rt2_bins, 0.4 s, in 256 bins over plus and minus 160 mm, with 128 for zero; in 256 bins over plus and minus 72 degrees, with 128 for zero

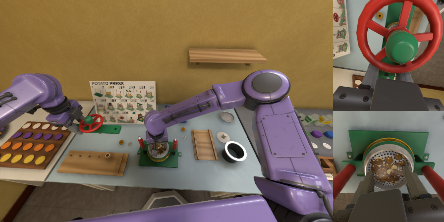R 378 9 118, 0 0 -100, 5 -100 0, 62. L 427 328 265, 0 0 -100, -99 15 0, 35. Base. Head -6 49. Camera 128 -8 670, 66 -7 -75, -11 -99 0

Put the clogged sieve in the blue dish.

0 128 127 124 128 127 128 53 128 128 128 128 128 128 254 128 128 128 128 128
